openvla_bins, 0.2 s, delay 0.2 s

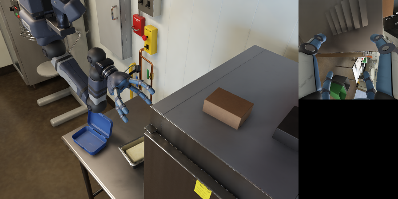R -41 22 938, 64 74 -20, -47 18 -86, 145, tips 0 -81 147, 80 0 147, 0 80 147, -80 0 147. Base. Camera 1332, 2 -76 -65

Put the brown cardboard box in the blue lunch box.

144 102 103 125 122 127 246 128 128 128 128 128 128 128 128 128 128 128 128 128 128 128
